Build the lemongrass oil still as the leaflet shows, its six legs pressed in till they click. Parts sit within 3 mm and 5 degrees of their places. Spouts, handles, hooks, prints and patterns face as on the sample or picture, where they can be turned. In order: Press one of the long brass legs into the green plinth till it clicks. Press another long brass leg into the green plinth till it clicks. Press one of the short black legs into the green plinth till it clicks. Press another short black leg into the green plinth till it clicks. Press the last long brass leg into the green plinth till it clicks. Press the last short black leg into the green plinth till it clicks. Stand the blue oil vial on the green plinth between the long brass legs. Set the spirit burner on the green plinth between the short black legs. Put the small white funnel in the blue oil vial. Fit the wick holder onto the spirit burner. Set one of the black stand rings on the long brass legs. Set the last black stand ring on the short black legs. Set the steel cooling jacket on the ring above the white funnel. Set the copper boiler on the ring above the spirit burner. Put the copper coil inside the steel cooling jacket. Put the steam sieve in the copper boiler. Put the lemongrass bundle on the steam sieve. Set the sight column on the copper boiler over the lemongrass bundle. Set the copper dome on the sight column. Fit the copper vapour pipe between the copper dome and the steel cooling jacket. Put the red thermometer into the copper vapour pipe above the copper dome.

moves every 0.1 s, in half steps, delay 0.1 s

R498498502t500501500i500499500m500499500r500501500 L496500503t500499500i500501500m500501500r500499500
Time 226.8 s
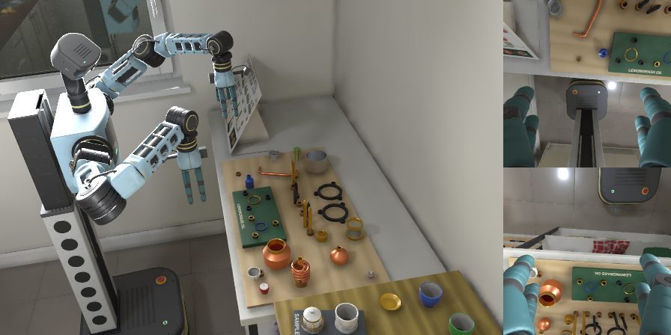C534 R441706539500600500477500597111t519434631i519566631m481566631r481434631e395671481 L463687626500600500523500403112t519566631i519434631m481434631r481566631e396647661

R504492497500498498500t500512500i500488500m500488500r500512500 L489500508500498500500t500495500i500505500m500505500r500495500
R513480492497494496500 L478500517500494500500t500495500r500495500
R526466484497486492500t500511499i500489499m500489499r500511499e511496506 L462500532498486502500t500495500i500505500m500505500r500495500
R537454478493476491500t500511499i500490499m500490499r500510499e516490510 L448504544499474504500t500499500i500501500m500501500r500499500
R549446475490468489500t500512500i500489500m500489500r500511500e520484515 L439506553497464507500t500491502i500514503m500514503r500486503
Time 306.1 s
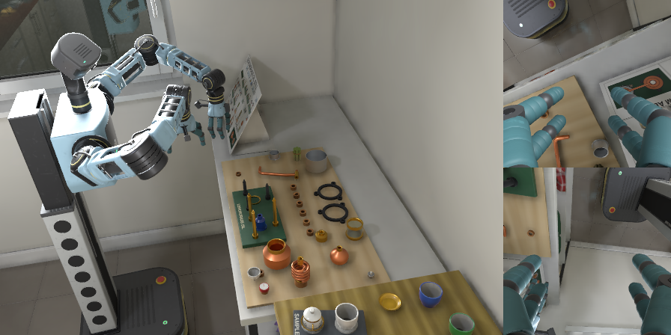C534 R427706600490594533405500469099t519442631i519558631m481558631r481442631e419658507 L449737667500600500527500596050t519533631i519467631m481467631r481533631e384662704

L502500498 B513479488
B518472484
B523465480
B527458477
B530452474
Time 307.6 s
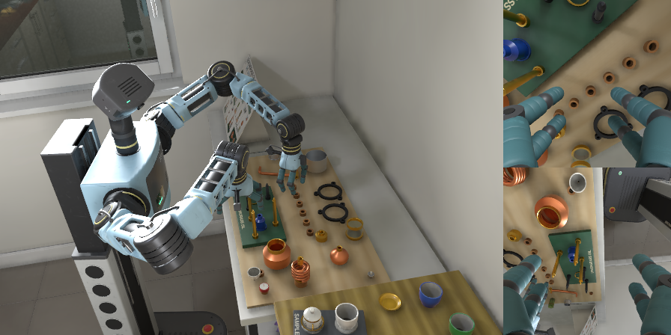C534 R477706512499594534400500496099t519442631i519558631m481558631r481442631e444658424 L517737570500600500552500585050t519533631i519467631m481467631r481533631e464662623

B517474485
B512482490
B507490494
hold
hold
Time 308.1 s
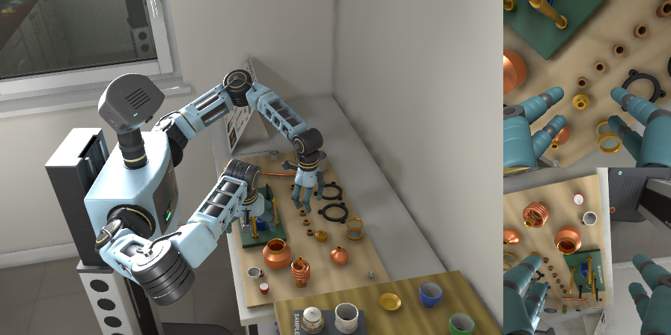C534 R484706494501594534400500501099t519442631i519558631m481558631r481442631e446658409 L526737550500600500556500583050t519533631i519467631m481467631r481533631e476662606

hold
hold
hold
hold
hold
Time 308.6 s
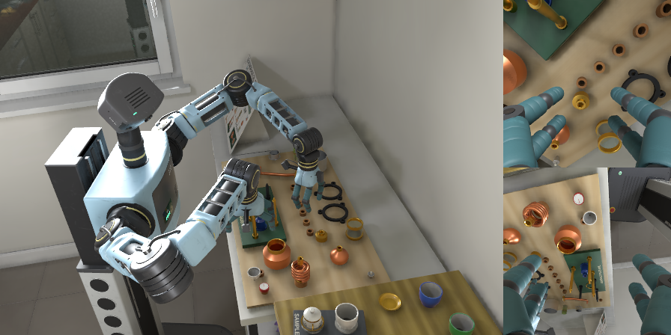C534 R483706494501594534400500501099t519442631i519558631m481558631r481442631e446658409 L526737550500600500556500583050t519533631i519467631m481467631r481533631e477662606

hold
E501500
E516505
E544514
E578525
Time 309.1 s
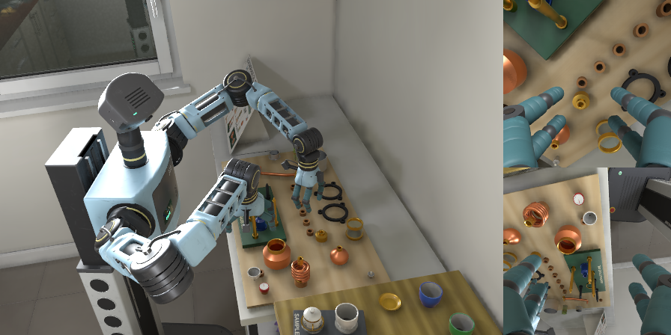C534 R483706494501594534400500501099t519442631i519558631m481558631r481442631e446658408 L526737550500600500556500583050t519533631i519467631m481467631r481533631e477662606

E607534
E623539
E622538
E603533
E571522
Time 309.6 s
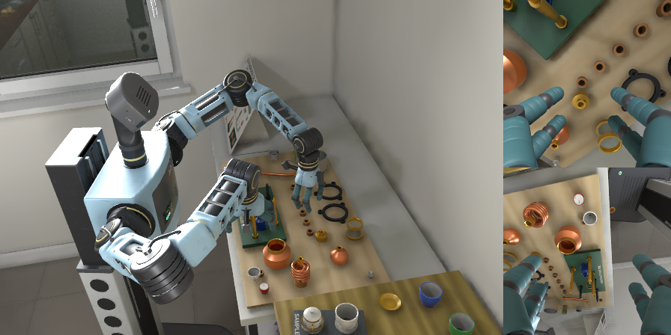C534 R483706494501594534400500501099t519442631i519558631m481558631r481442631e446658408 L526737550500600500556500583050t519533631i519467631m481467631r481533631e477662606

hold
hold
hold
hold
hold
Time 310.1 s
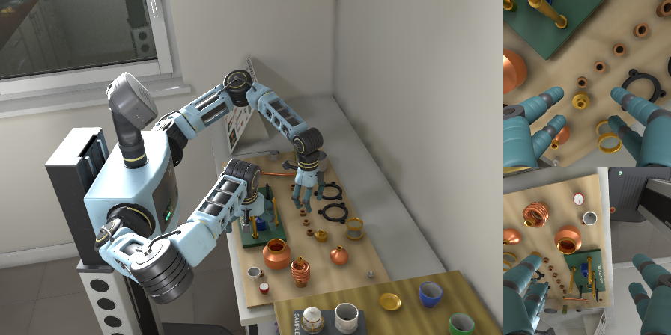C534 R483706494501594534400500501099t519442631i519558631m481558631r481442631e446658408 L526737550500600500556500583050t519533631i519467631m481467631r481533631e477662606

hold
L498500499
L506502494500496500500
L515508486500492500500
L529518476500482500500
L538532469500472500500
L544548464500464500500
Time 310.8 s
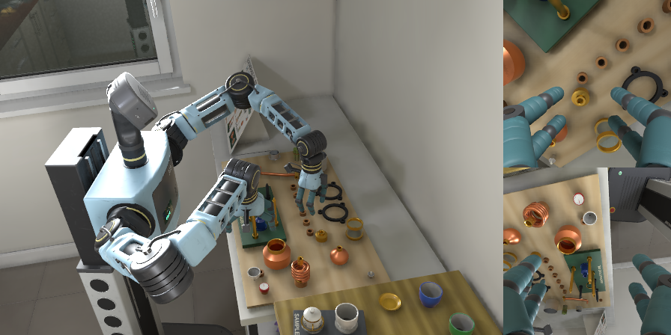C534 R483706494501594534400501501099t519442631i519558631m481558631r481442631e446658408 L529739548500600500551500586050t519533631i519467631m481467631r481533631e478663603

L546562463501458498500
L543568466501458498500
L538566471501460498500
L527556477499468497500
L516544484499478497500
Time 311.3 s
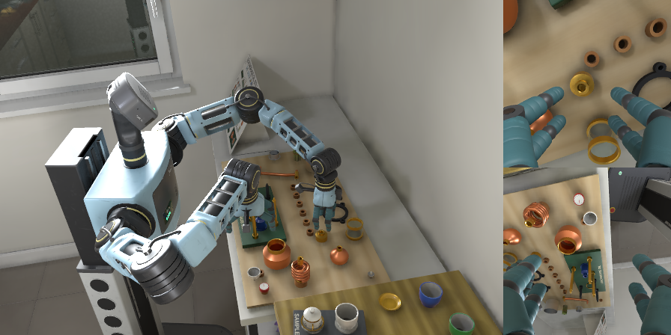C534 R484706494501594534400501501099t519442631i519558631m481558631r481442631e446658408 L538751541499600501526500596050t519533631i519467631m481467631r481533631e485670591

L507528492499486497500
hold
hold
hold
hold
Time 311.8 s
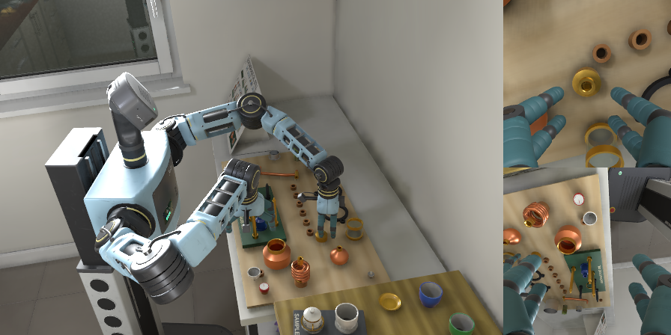C534 R483706494501594534400501501099t519442631i519558631m481558631r481442631e446658408 L540755539500600500519500598050t519533631i519467631m481467631r481533631e486674588

L497506501
L497514501
L497524501
L497530501
L497530501
L497526501
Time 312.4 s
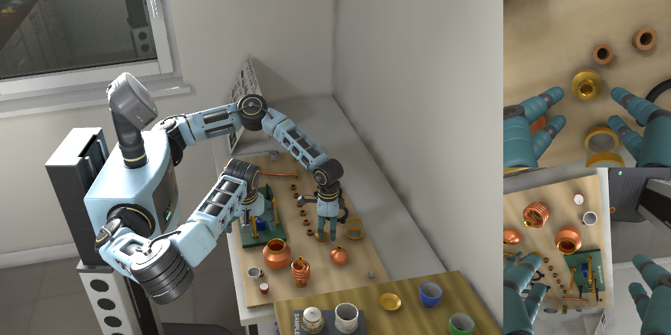C534 R483706494501594534400500501099t519442631i519558631m481558631r481442631e446658408 L540759539500600500518500598050t519533631i519467631m481467631r481533631e486676587

L498520499
L498516499
L497512501
L497506501
hold
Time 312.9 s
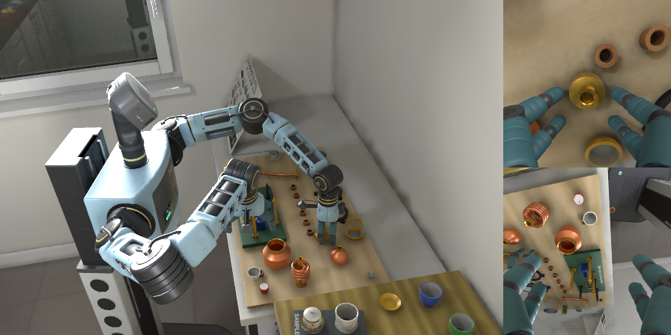C534 R483706494501594534400500501099t519442631i519558631m481558631r481442631e446658408 L540763539500600500519500598050t519533631i519467631m481467631r481533631e487678587

hold
Lt500492500i500506500
hold
Li500506500
Li500505500
Li500504500
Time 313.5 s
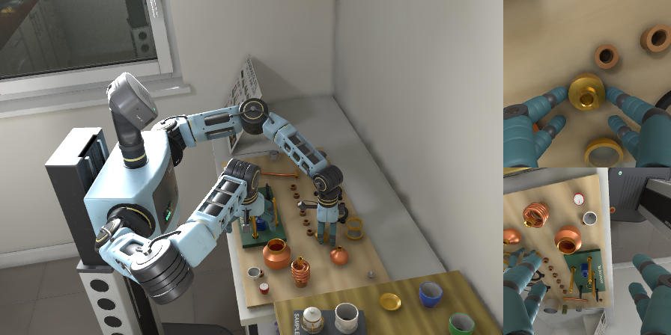C534 R483706494501594534400500501099t519442631i519558631m481558631r481442631e446658408 L540764539501600500519500598038t519526631i519472631m481467631r481533631e487678587

Li500504500
Li500506500
Lt500499499i500506499
Lt500498499i500507499
Lt500497498
Lt500495498
Lt500494499i500506498
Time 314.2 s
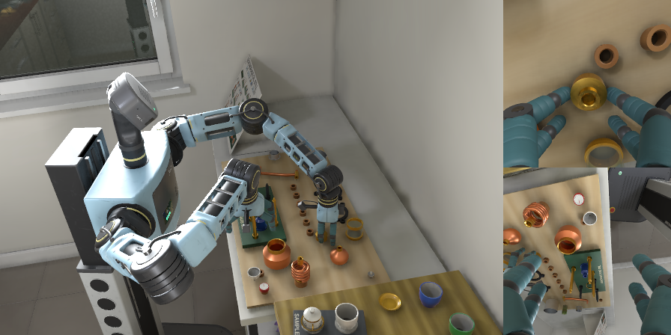C534 R483706494501594534400500501099t519442631i519558631m481558631r481442631e446658408 L540764539501600500519500598034t519527631i519476631m481467631r481533631e487678587

hold
hold
L497484501
L495466502
L489436509500498500500
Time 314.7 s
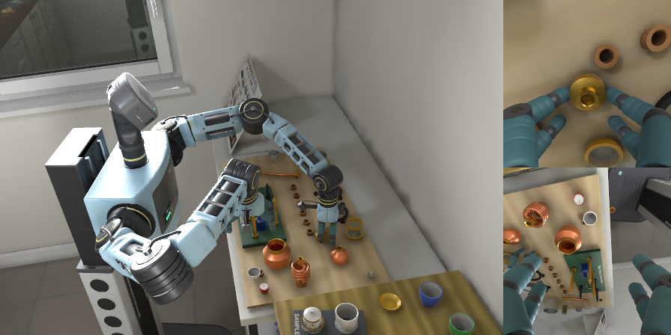C534 R483706494501594534400500501099t519442631i519558631m481558631r481442631e446658408 L540763539501600500519500598034t519525631i519475631m481467631r481533631e487678587

L480412516500494500500
L464394532500490500500
L447390550500488500500
L429394565501486503500e448430584
L417404575501486503500e437436591
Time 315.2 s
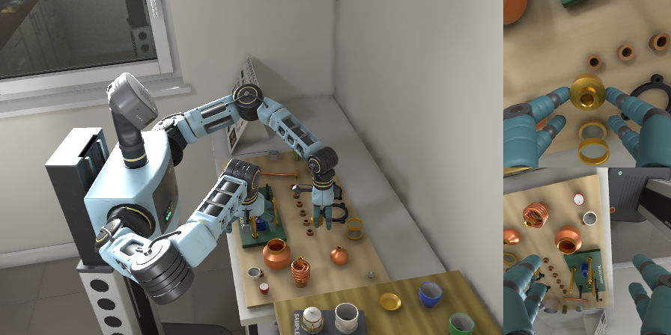C534 R483706494501594534400500501099t519442631i519558631m481558631r481442631e446658408 L536747544501600500514500599034t519525631i519475631m481467631r481533631e483668595

L408420583501486503500
L403434587499486502500e423480609
L396450594499486502500e416506615
L393462597501486503500e408522614
L390480600501484503500e402550613
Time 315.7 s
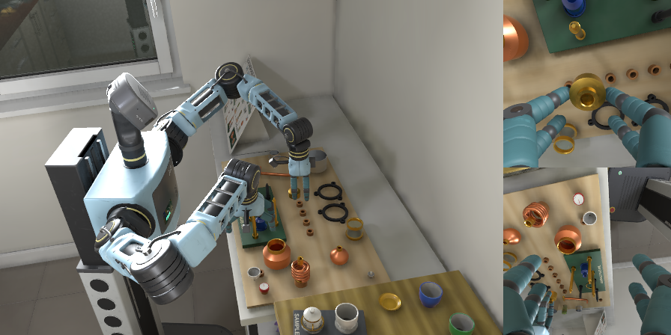C534 R483706494501594534400500501099t519442631i519558631m481558631r481442631e446658408 L518731560501600500505500600034t519525631i519475631m481467631r481533631e468659616

L390498600501484503500e399572605
L393520597501484503500e396594595
L397544592501486503500
L409570581501486503500
L422592568501486503500
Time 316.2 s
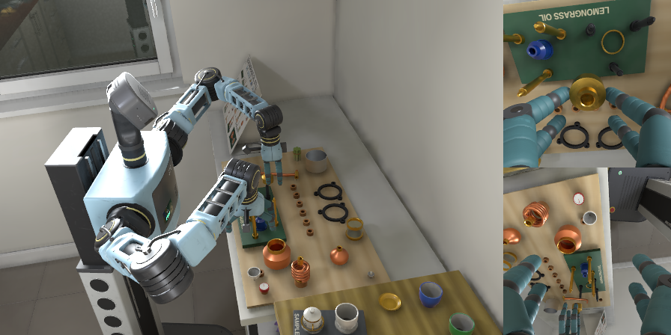C534 R483706494501594534400500501099t519442631i519558631m481558631r481442631e446658408 L498731579501600499494501600034t519525631i519475631m481467631r481533631e447674638

L440606551501486503500
L457610534501486503500
L475592519
L484570509
L492540504
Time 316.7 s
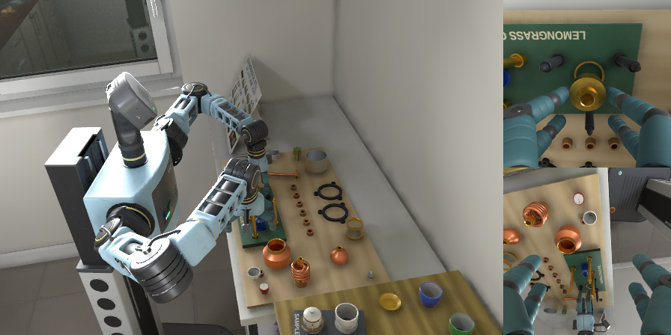C534 R483706495501594534400500501099t519442631i519558631m481558631r481442631e446658408 L486751589500600499485501599034t519525631i519475631m481467631r481533631e433687643

hold
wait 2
L498500499
hold
hold
L497500497498500499500
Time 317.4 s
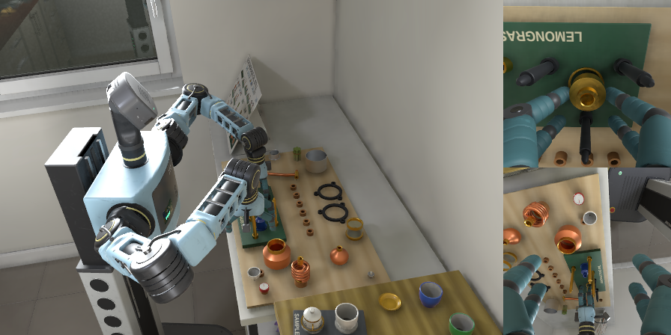C534 R483706494501594534400500501099t519442631i519558631m481558631r481442631e446658408 L486757590500600500484500599034t519525631i519475631m481467631r481533631e432688643

L497502497496498499500
L497506497
L499508497
L498510499
L498510499
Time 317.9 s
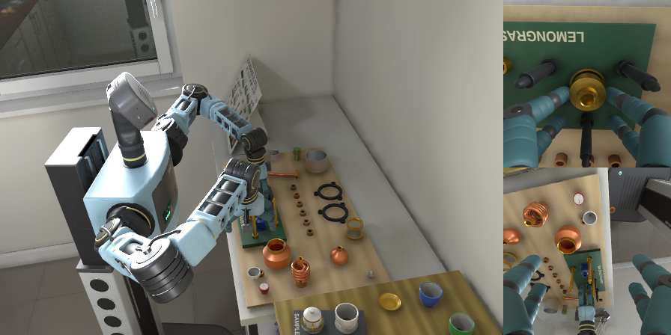C534 R483706494501594534400500501099t519442631i519558631m481558631r481442631e446658408 L486758590500600498484502599034t519525631i519475631m481467631r481533631e432688644

L498512499
L498510499
L498508499
hold
hold
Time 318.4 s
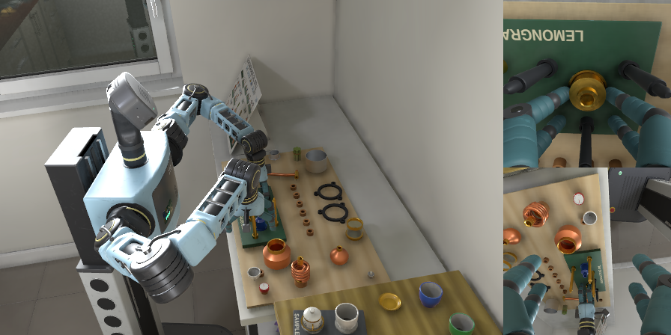C534 R483706494501594534400500501099t519442631i519558631m481558631r481442631e446658408 L486760590500600498484502599034t519525631i519475631m481467631r481533631e432688643

hold
R492504510498498499500t500512500i500489500m500488500r500512500 Lt500500501i500501500
R487510521498494499500 Lt500499500i500500501
R481526530494486500500t500511500i500490500m500488500r500512500 Lt500502500i500498500m500498500r500502500
R480544533489476501500t500511500i500490500m500488500r500511500 Lt500504500i500496500m500495500r500505500
R483564532484468499500t500511500i500489500m500488500r500512500 Lt500513500i500486499m500489500r500511500
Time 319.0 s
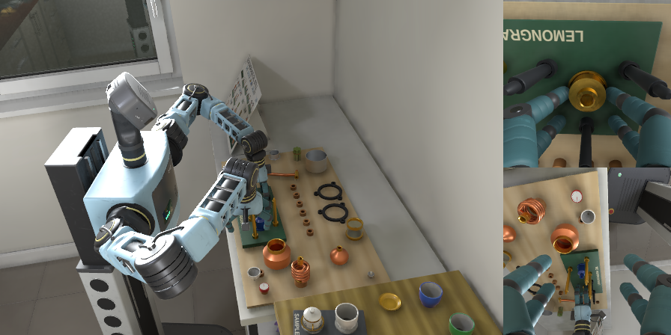C534 R482709498500595532400501497075t519455631i519547632m481546631r481454631e448657410 L486760590500600498484502599037t519527631i519474632m481466631r481534631e432688643

R484580528482464498500t500510500i500490500m500489500r500511500 L498496499t500523500i500475499m500479500r500521500
R486590523480460495500t500505500i500491500m500495500r500505500 L498484499t500526500i500472500m500476500r500524500
R488594517480458495500t500503500i500496500m500496500r500504500 L499466497m500485500r500515500
R490596511481458494500e546514552 L499438497
R493598508481458494500t500506499i500493499m500491499r500509499 L498416499501502498500
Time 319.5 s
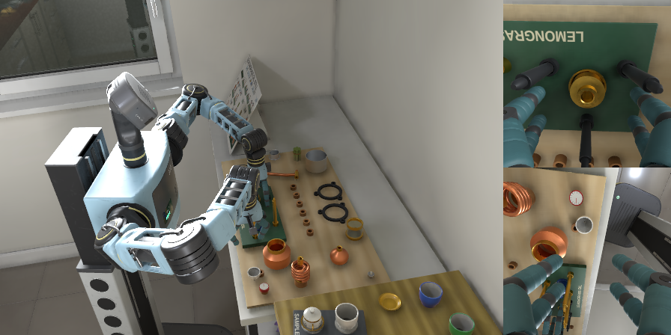C534 R479725503494598518404500471052t519466631i519535632m481534631r481466631e458659420 L486757590500600498484502599095t519556631i519444632m481442632r481558632e432689644

R494598506482458492500t500501500i500498500m500499500r500501500 L494412504501504498500t500501500
R494596504482458490500t500499500i500499500 L492418510501508498500
R495588502485462489500 L490434522501518496500
R496580501487466489500 L488446534502530494500e460512505
R496566499490474492500 L485454544501540492500
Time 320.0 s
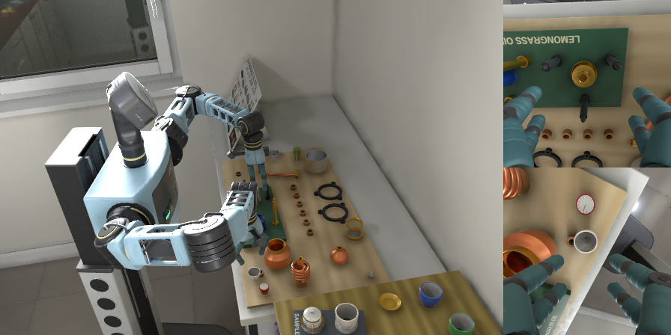C534 R479745504497600505416500445048t519467631i519532631m481532631r481468631e467663430 L485742592502600498490502599099t519558631i519442632m481442631r481558631e428689644

R496550499492482493500 L483460551501546492500
R498532499 L481462555501550490500
L483464557501550490500
L483466557499550489500
L483468557499550489500e443538489
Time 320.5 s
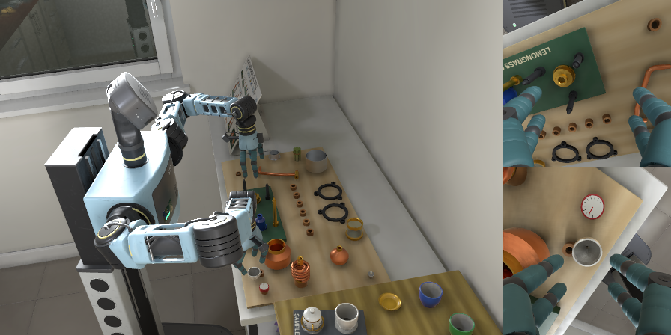C534 R479753504500600500422500437049t519467631i519532631m481533631r481467631e470666435 L482734603508600496522502598099t519558631i519442632m481442631r481558631e416694644

L483468557498552489500
L483470557498552489500
L483470557497552490500e457512490
L482470559497550490500e456496491
L482470559495550490500e460484493
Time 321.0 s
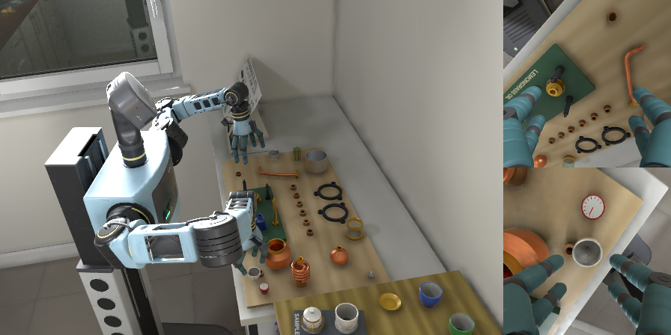C534 R479753504500600500422500437049t519467631i519532631m481533631r481467631e470666435 L479728614513599490555502584099t519558631i519442632m481442631r481558631e405701642

L482472559495550490500e462480493
L482472559494552492500e470478496
L482472559494552492500e480474497
L484472560494552494500e481466500
L483474562492550493500e489462501
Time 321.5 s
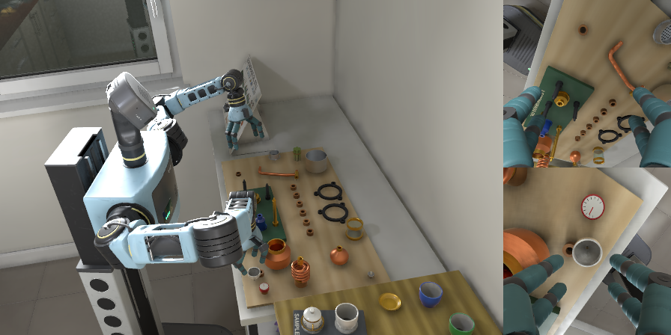C534 R479753504500600500422500437049t519467631i519532631m481533631r481467631e470666435 L476722627513597480580501559099t519558631i519442632m481442631r481558631e398697640

L483474562492550493500e495458502
L484474560492550493500e499454504
L483476557491548495500e504454506
L484478554493544496500e510464508
Re500498500 L486484548495536496500e511466504
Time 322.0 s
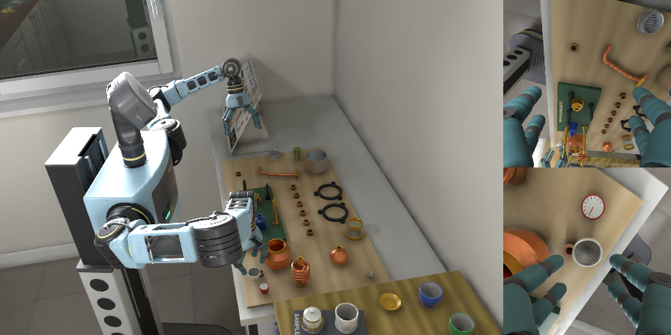C534 R479753504500600500422500437049t519467631i519532631m481533631r481467631e470666435 L473718639509595470596501529099t519558631i519442632m481442631r481558631e396689641

L488488540497526497500e509472503
L491492527e506480502
Le504486499
Re499502497 L497498503500502500500
Le502498501
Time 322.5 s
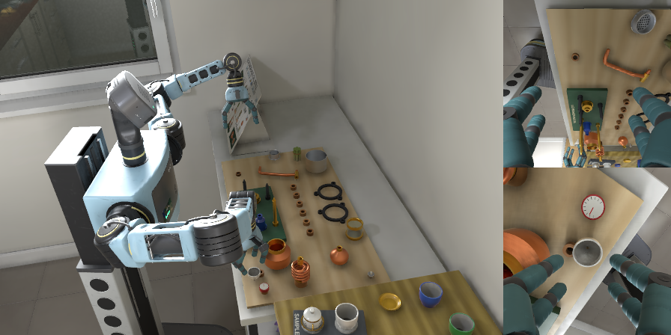C534 R479753504500600500422500437049t519467631i519532631m481533631r481467631e470666435 L472716645506594466599499515099t519558631i519442632m481442631r481558631e398684641

hold
hold
hold
hold
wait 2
R497500497
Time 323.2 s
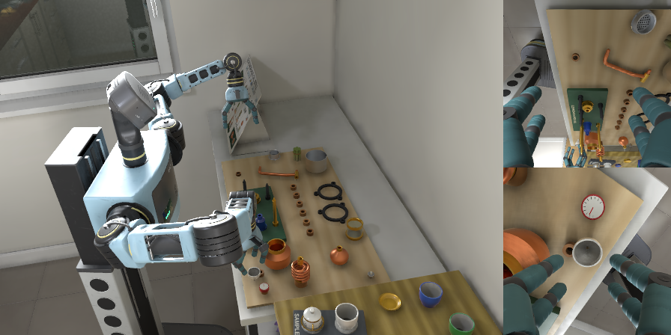C534 R479753504500600500422500437049t519467631i519532631m481533631r481467631e470666435 L472716645505594466599500515099t519558631i519442632m481442631r481558631e398683641

L497498497
hold
R499498497
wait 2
R499510497502498501500
R499520497
R499528497 L499498497
R496530499
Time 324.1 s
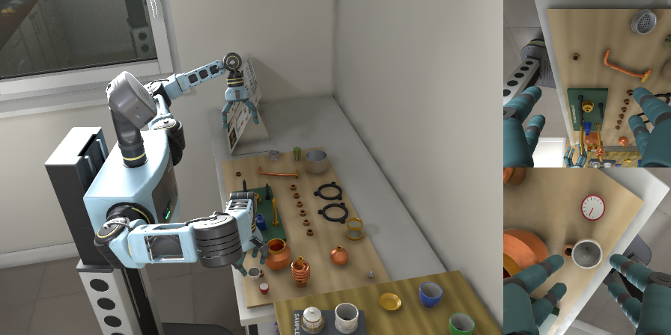C534 R479754504500600500423500437049t519467631i519532631m481533631r481467631e470667435 L471716645505594466599500515099t519558631i519442632m481442631r481558631e398683641

R496526499
R498520499
hold
R499506497
hold
